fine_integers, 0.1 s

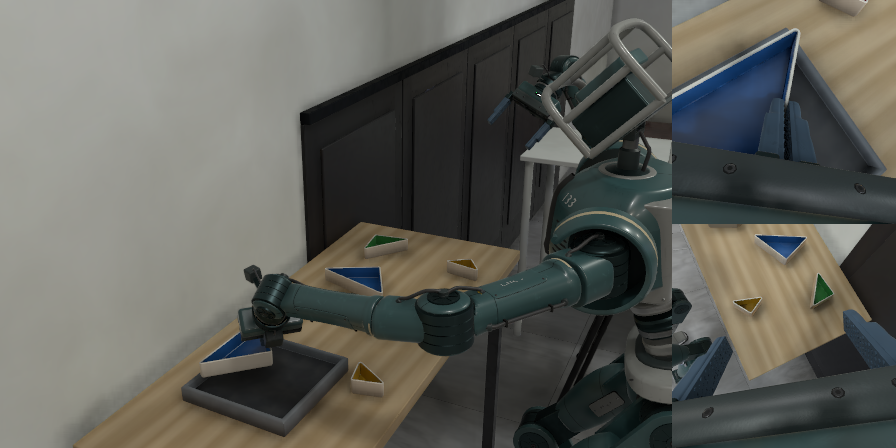R 316 -380 321, 51 54 -67, 86 -36 36, 110. L 628 345 82, 39 -51 -77, -79 -62 1, 3. Base. Camera -2 1430 841, 37 -84 -39, -92 -39 -3
31620,-38025,32105,-21823,-16955,-12113,11000,62843,34542,8160,24294,-11808,8712,328,0,0,0

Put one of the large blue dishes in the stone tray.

31507,-38015,32137,-21816,-16963,-12129,11000,64323,34361,7655,24286,-11843,8871,0,-10,23,2
